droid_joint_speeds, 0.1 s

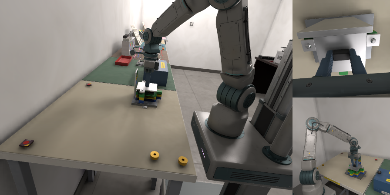R joints -33 23 -70 120 27 55 -51, 421 -165 92, 0 0 -100, 0 -100 0, 31. Torso joints 456. Camera 403 645 393, 2 -90 -43, -99 -7 10

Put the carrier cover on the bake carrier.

[0.05, 0.03, 0.05, 0.02, 0.04, -0.04, -0.04, 0.79, 0.000]
